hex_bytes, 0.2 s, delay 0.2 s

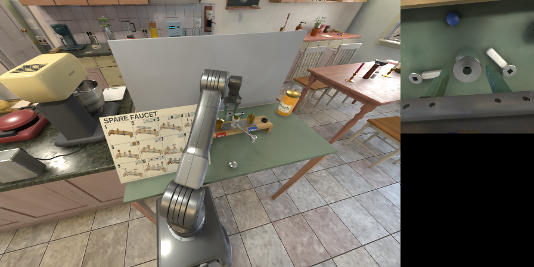R 219 594 798, 0 100 0, -97 0 -25, 66. Base. Head -14 46. Camera 662, 0 72 70, 100 0 0

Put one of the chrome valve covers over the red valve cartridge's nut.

7FE80786B800800800670800800800800800
